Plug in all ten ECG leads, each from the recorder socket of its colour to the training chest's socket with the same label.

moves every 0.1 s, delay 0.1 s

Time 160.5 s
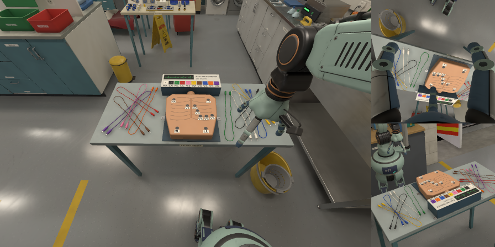C555 R557594313501600500403500524142t500418647i571541647m429541647e556506230 E514555

hold
B501501500
B503504502
B506508504
B509512505
B512516506
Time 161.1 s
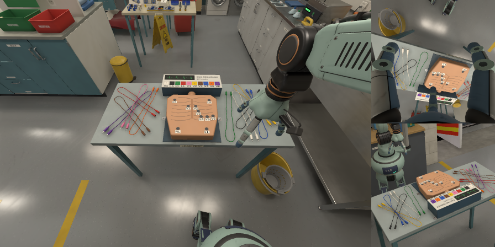C555 R557594313500600500403500524142t500418647i571541647m429541647e556506230 E514555

B515520508
B518524510
B520527511
B521529512
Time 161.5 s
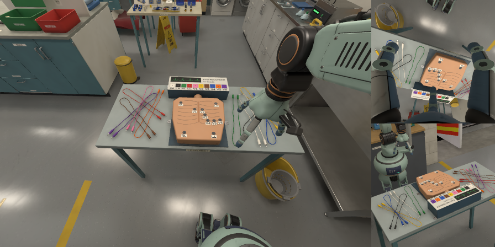C555 R557594313500600501403500524142t500418647i571541647m429541647e556506230 E514555

B523532513
B525534514
B526535515
B527537515
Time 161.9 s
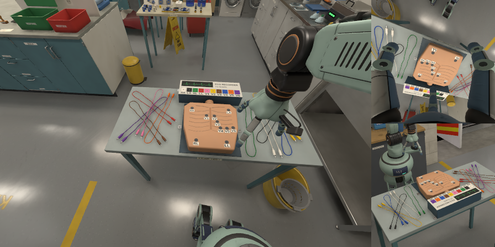C555 R557594313501600500403500524142t500418647i571541647m429541647e556506230 E514555

B528538516
B529538516
B529539516
B528539516
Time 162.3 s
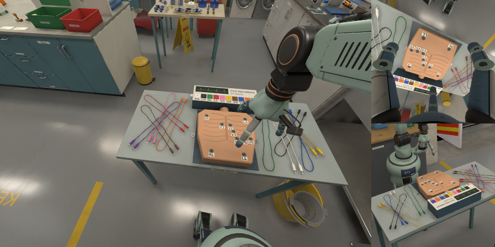C555 R558594313501600500403501524142t500418647i571541647m429541647e557506230 E514555

B527537515
B527536515
B526535514
B524533513
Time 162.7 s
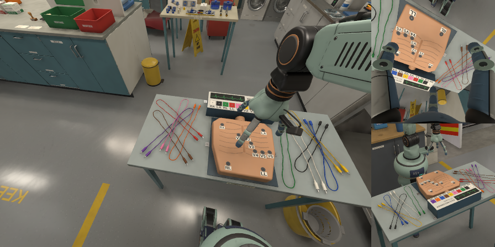C555 R557594313501600500403500524142t500418647i571541647m429541647e556506230 E514555

B522530512
B520527512
B518524510
B516521509
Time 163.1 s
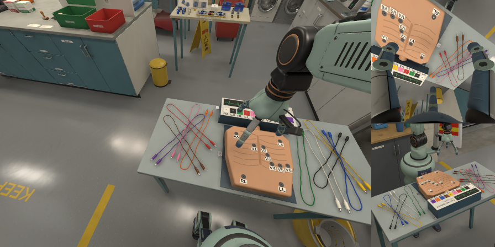C555 R558594313501600500403501524142t500418647i571541647m429541647e557506230 E514555

B513517507
B510513506
B507510504
B504506502
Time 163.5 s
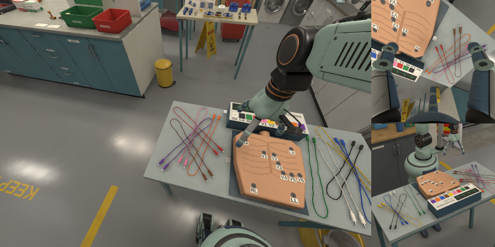C555 R558595313501600500403501524142t500418647i571541647m429541647e557506230 E514555

hold
hold
hold
R500502500
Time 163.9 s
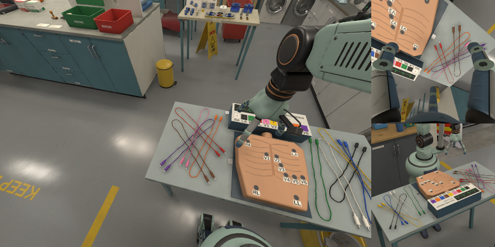C555 R557594313501600500403501524142t500418647i571541647m429541647e556506230 E514555

R499508500e500507500
R500514500e500515500
R500518498e500522499
R500520498500500500500e500523499
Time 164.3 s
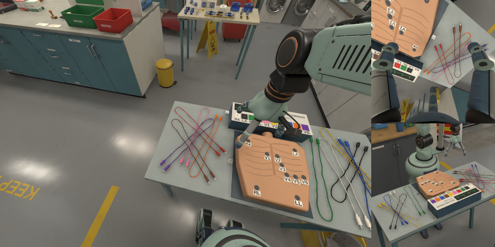C555 R557596313500600500403501524142t500418647i571541647m429541647e556506230 E514555

R500525500e500523501
R500524502e500522501
R500523501e500521501
R500519500e500520500
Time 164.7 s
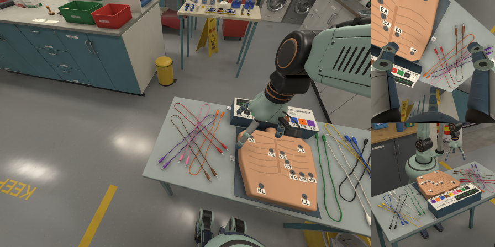C555 R557596312500600500403501524142t500418647i571541647m429541647e556506230 E514555

R500519500e500520500
R500520501e500519500
R500520501e500519500
R500520501e501519500
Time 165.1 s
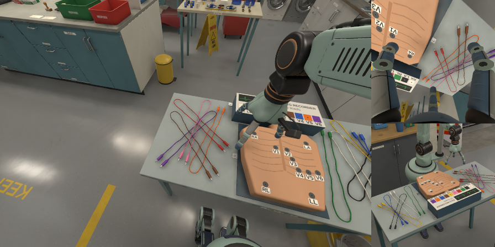C555 R557596312500600500403500524142t500418647i571541647m429541647e556506230 E514555

R500521500e501520500
R500521500e501520500
R501521500e501521500
R501521501e501521500
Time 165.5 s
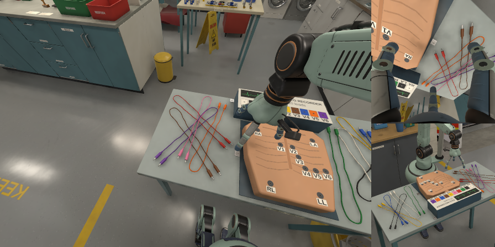C555 R557597311500600500403501524142t500418647i571541647m429541647e556506229 E514555

R500521501e501521500
R500520500e501521500
R500520500e502521499
R500519500e502522498
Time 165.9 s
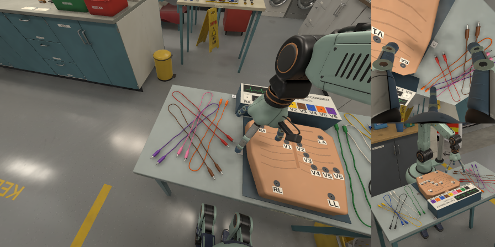C555 R557596309501600500403501524142t500418647i571541647m429541647e556506227 E514555

R500514500e502522496
R500508499e502516496
hold
hold
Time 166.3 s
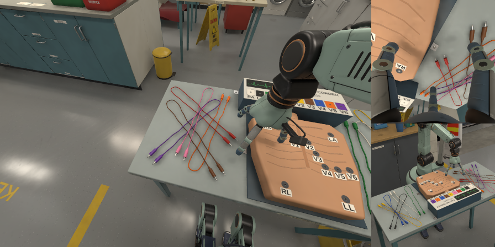C555 R556593306501600500403501524142t500418647i571541647m429541647e557505223 E514555

hold
hold
hold
E498499
E481494
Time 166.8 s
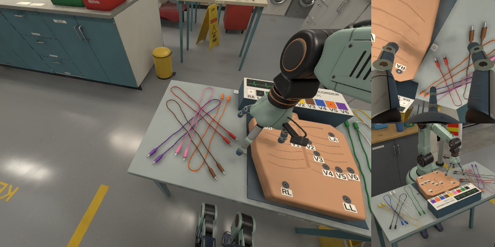C555 R556593306501600500403501524142t500418647i571541647m429541647e557505223 E514555

E452484
E423474
E408469
E415471
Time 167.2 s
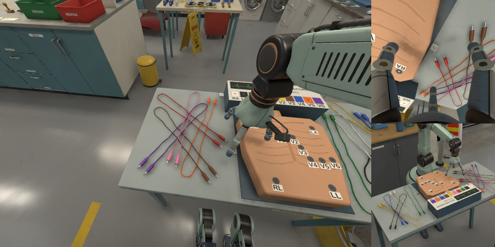C552 R544594313501600500400501508142t500418647i571541647m429541647e557506231 E505552

E442480
hold
hold
hold
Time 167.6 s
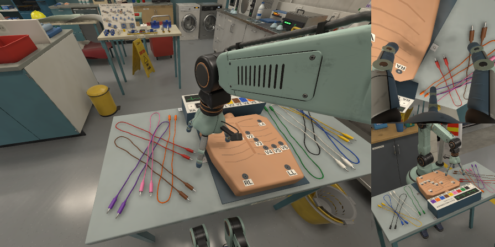C546 R518596320501600500402501479142t500418647i571541647m429541647e555508246 E488546

hold
hold
hold
R508500502500501500500t500504500i496498500m504498500
R517499505500503500500t500512500i490494500m510494500
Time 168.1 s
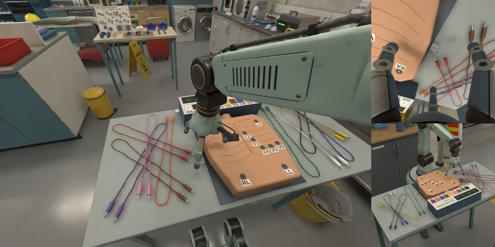C546 R517596320501600500403501478142t500418647i571541647m429541647e555508247 E487546

R524498508500508501500i490494500m510494500
R526498509500512501500t500509499i491495499m509495499
R530498509500516501500t500506500i491495500m509495500
R533498510500518501500t500506500i490495500m510495500
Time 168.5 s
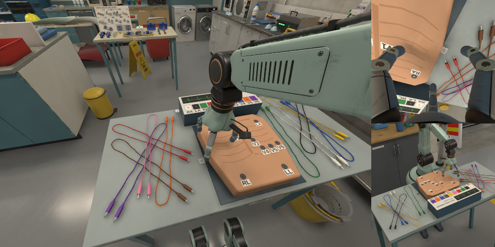C546 R527595324499600500400499491119t500432647i558533647m442533647e554508245 E487546

R535498511500519501500t500506500i490494500m510494500
R535498511501518500500t500507500i490494500m510494500
R534498511501518500500t500507500i490494500m510494500
R535497511500519501500t500508500i490494500m510494500
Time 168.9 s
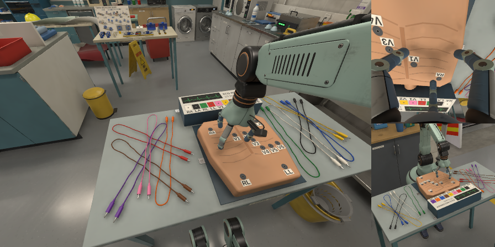C546 R542594328497600501402497519095t500440647i546527647m454527647e552508244 E487546

R535498511500518501500t500508500i490494500m510494500
R534498510501518500500t500509500i490494500m510494500
R533498510501518500500t500509500i489494500m511494500
R534498510500518501500t500511500i489494500m511494500
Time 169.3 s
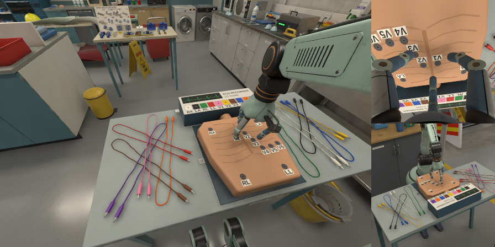C546 R557593333496600503411495545070t500450647i534520647m466520647e550509248 E487546

R535499511500518501500t500512500i489494500m511494500
R534499511501518500500t500512500i489494500m511494500
R534498510501518500500t500512500i490494500m510494500
R534498510501518500500t500512500i495497500m505497500
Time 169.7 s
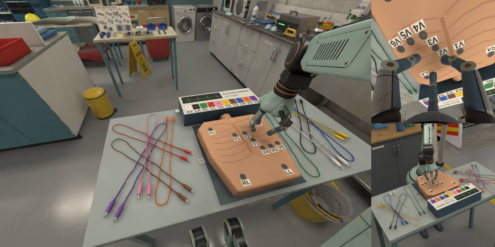C546 R572593338495600504426493567040t500465647i521513647m479513647e550510254 E487546

R534498511501519500500t500512500i496497500m504497500
R534498511501519500500t500507500i498499499m502499499
R534499510501518500500t500504498i491495496m509495496
R534499510502518500500t500505500i499499500m501499500
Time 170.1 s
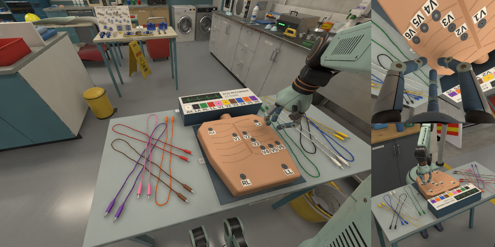C546 R587592342495600507448492585024t500477647i516509647m484509647e553511260 E487546

R534499510502518500500t500507498i493496497m507496497
R534498510501518500500t500513495i487492492m513492492
R534499511501518500500t500500501i503502501m497502501
R535499511501519500500
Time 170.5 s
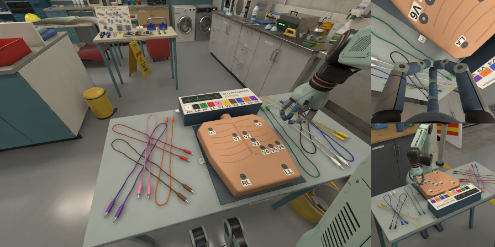C546 R602591347497599510473490596002t500488643i507503642m493503642e558513267 E487546

R534499510502518500500
R534499511502518500500
R534499511501518499500
R535499511501519499500
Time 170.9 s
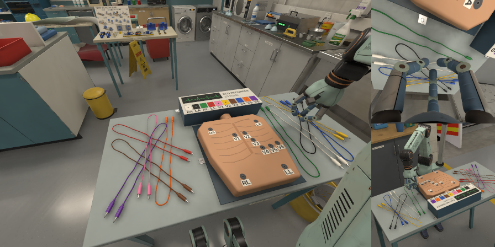C546 R617590352499599513500487599020t500482647i515509646m485509646e565517274 E487546

R534500510502518499500
R534500510502518499500
R534500510501518499500
R534501511501518500500
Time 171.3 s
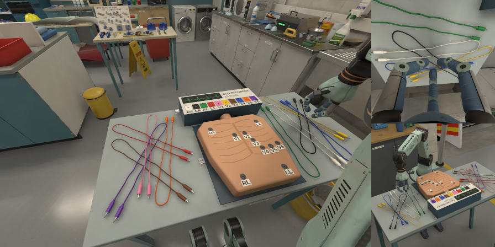C546 R632590356504599514528486595020t500482647i515509646m485509646e573521280 E487546

R533501511502518499500
R533501511502518499500
R530502509501517499500
R527503508501514499500
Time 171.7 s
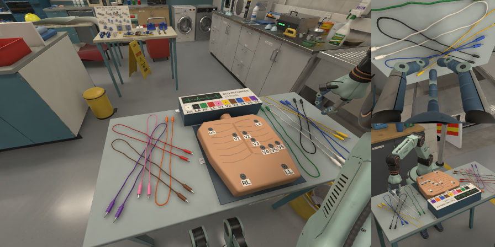C546 R647590361508599514552484584020t500482647i515509646m485509646e583528287 E487546

R521503507501510499500
R516504506501507499500
R510504504
R505504501
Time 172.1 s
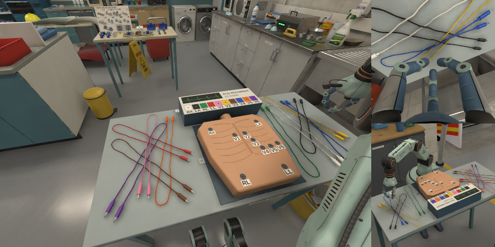C546 R655592363511598514563483575020t500482647i515509646m485509646e589534291 E487546

R502502500
hold
hold
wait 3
R495497502500501500500
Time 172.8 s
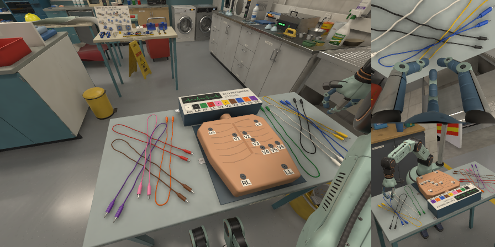C546 R656593364511598514563482576020t500482647i515509646m485509646e590535291 E487546

R490494504500502500500
R490496505499506501500
R492499504499510501500
R492502504499513501500
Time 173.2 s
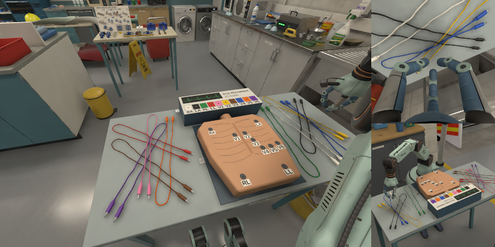C546 R653591365511598513566483573020t500482647i515509646m485509646e589535292 E487546

R491501504499514501500
R491502504499514501500
R492502504499514501500
R492502503499515502500
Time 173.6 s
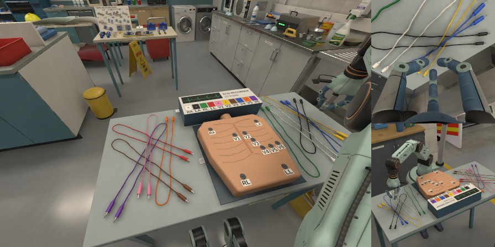C546 R650592367512599509580485558020t500482647i515509646m485509646e587535293 E487546

R492503503499514502500
R492503504499514502500
R492503504499515502500
R492503504499515502500
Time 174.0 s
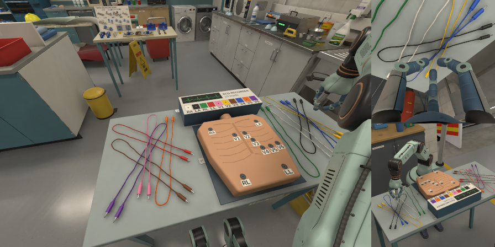C546 R646593368511599505591487539020t500482647i515509646m485509646e587537295 E487546

R492503504499514503500
R492503504499514504500
R492504504499514504500
R492503504500515504500
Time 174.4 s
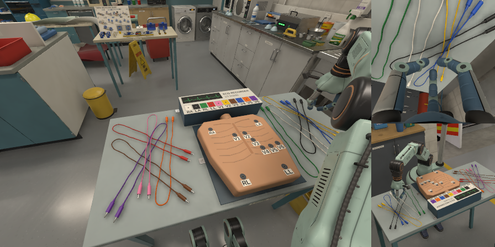C546 R643594369508600502598492519020t500482647i515509646m485509646e588540298 E487546

R492503503500515504500
R493504503500514505500
R493504504500514505500
R493503504500514505500
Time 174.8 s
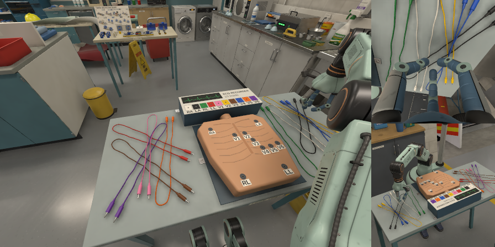C546 R639596371502600500600498496020t500482647i515509646m485509646e589542300 E487546

R492503503501515506500
R493504503502515507500
R493503503502514507500
R493504503502514507500
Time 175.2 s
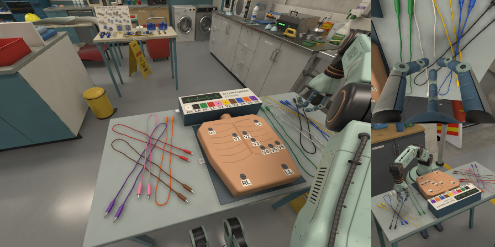C546 R635597373493600502596507475020t500482647i515509646m485509646e590544300 E487546

R493504503502514507500
R493503502503514507500
R493503503504515507500
R493504502505515507500
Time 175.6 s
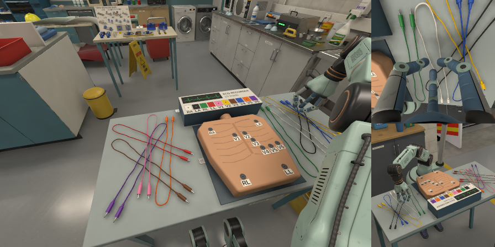C546 R632599374484598508587518455020t500482647i515509646m485509646e590543299 E487546

R493504502505514507500
R493504502505514507500
R492503503506514507500
R492504502507514507500
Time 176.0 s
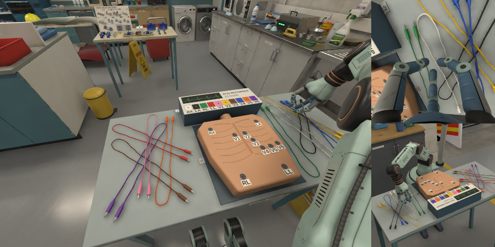C546 R629601376477595520573531439020t500482647i515509646m485509646e589538296 E487546

R492504502508515507500
R493504502508515507500
R493504502509514507500
R492504502509514506500
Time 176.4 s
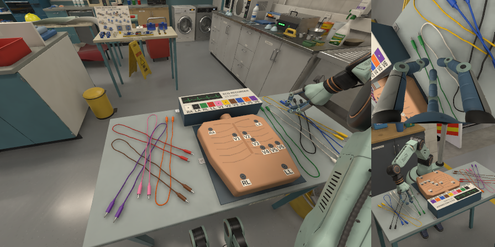C546 R625602377473589536554545429020t500482647i515509646m485509646e585532291 E487546

R492504502509514505500
R492504502510515505500
R492505502510515505500
R492504501510513504500
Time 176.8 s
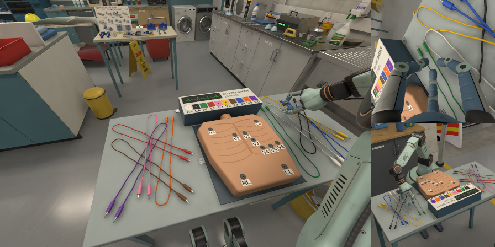C546 R622604379475580554534559427020t500482647i515509646m485509646e580526286 E487546

R493504501508511502500
R494504502506508502500
R493504503504505501500
R494503503
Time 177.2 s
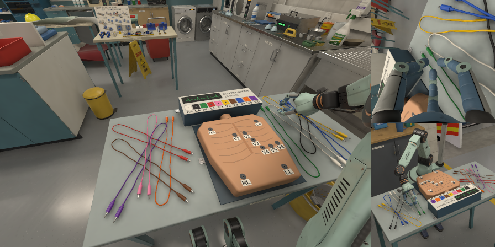C546 R619606380482572567519570431020t500482647i515509646m485509646e575523282 E487546

R495502502
R497502501500500500500
R499501500
hold
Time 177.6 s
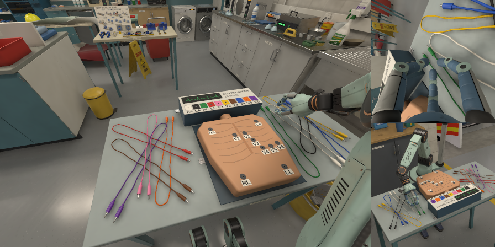C546 R617607381483571569517571432020t500482647i515509646m485509646e574522282 E487546

hold
hold
R498503507500502500500
R496507514500503500500
R494511520500504500500
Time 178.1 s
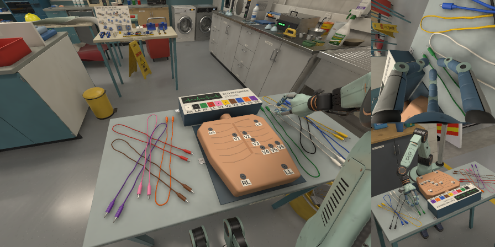C546 R616607382484571569517571431020t500482647i515509646m485509646e574523283 E487546

R494514522500505500500
R495516519500504500500
R496516514500503500500
R497514509
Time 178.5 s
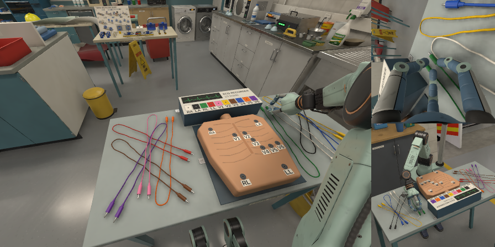C546 R614613390488571570512571430020t500482647i515509646m485509646e574526287 E487546

R499510505
R500506502
hold
Rm500502501
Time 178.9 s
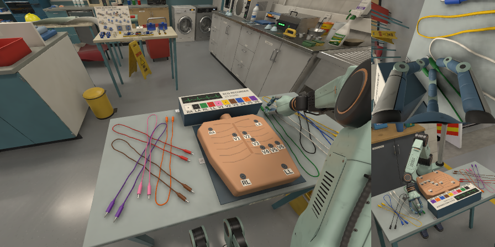C546 R613617393489571570511571430018t500482647i515507646m485507646e575528290 E487546

Ri501503502
Rm499503502
Ri502504502m499504502
hold
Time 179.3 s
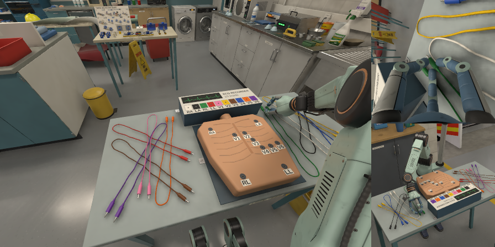C546 R613617393489571570511571430018t500482647i515507646m485507646e575528290 E487546

Ri500502502m501501501
Ri490496497m510496496
hold
Ri493499497m507498497
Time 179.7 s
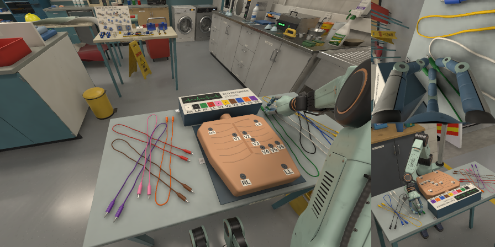C546 R613617393489571570511571430015t500482647i513505646m487506646e575528290 E487546

Ri495502498m506501498
hold
Ri495502499
hold
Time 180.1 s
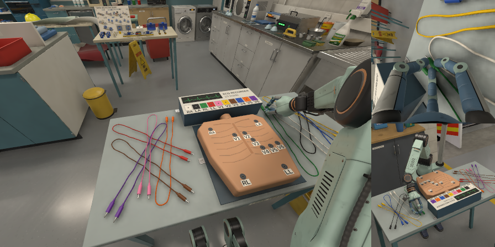C546 R613617393489571570511571430013t500482647i512504645m488504645e575528290 E487546

hold
hold
R500496501
R500492501
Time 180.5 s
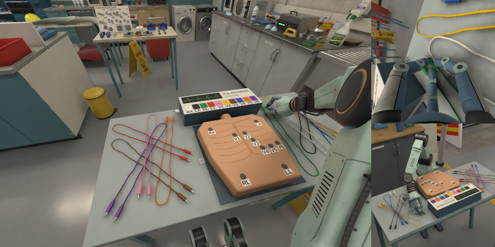C546 R613617393489571570511571430013t500482647i512504645m488504645e575528290 E487546

R500493500i494500498
hold
hold
Ri494499497
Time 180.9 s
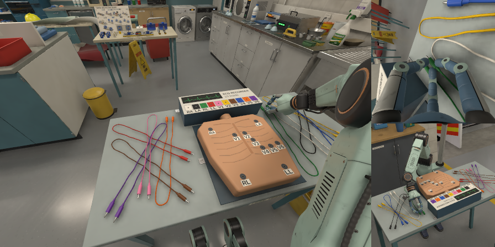C546 R613615393489571570511571430013t500482647i512506646m489505645e575528289 E487546

Ri490496496m510495496
Ri482491490m518491491
Rm518492491
Ri483495491m516496492
